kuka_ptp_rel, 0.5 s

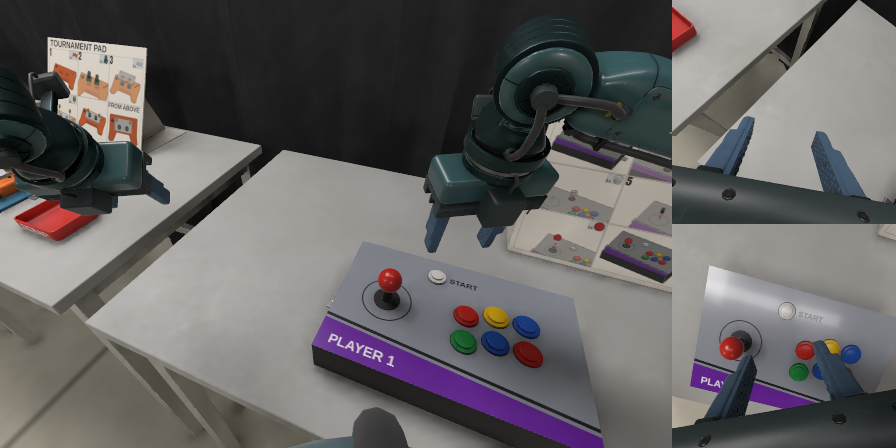R joints 96 37 -78 115 -89 100 65, 417 -112 185, 18 1 -98, 21 -98 3, 60. L joints 70 76 -52 133 -116 92 64, 436 329 200, 59 15 -79, 24 -97 0, 60. Torso joints 368. Base. Camera 114 10 455, 76 9 -65, 11 -99 0

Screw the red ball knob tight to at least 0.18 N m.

R: PTP_REL {A1 -0.94, A2 22.78, A3 2.38, A4 12.82, A5 -12.00, A6 -3.32, A7 2.53}
